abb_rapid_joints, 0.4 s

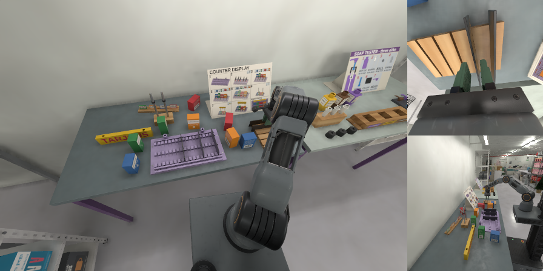R joints 30 52 70 0 58 -125, 553 -288 81, 0 1 -100, 100 7 0, 22. Torso joints 549. Base. Camera 14 157 709, 61 -8 -79, -13 -99 0
MoveAbsJ [30.4,51.8,70.5,0.4,58.1,-124.7], vmax, fine, tool0;
g_MoveTo 22.3;
Set_torso [549.1];
Set_base [0.0,0.0,0.0];

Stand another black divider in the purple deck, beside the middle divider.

MoveAbsJ [30.3,53.1,70.4,0.4,56.7,-124.7], vmax, fine, tool0;
